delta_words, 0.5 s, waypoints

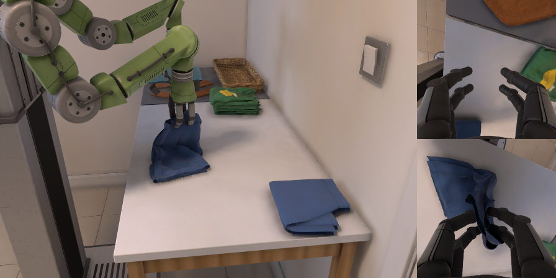R -89 434 973, -8 98 19, -36 -20 91, 2, tips 18 -11 144, 18 7 142, -18 10 144, -18 -9 143. L -131 401 1346, 0 100 0, 94 0 34, 50, tips 19 33 147, 18 -33 147, -18 -33 147, -18 33 147. Base. Camera 1336, -1 45 89, 100 1 0

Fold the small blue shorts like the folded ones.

R right 17 down 1 near 42 tipaway 6 tipleft 2 close 2t500523487i500470481m500466478r500533480 L tipaway 0t500500500i500500500m500500500r500500500
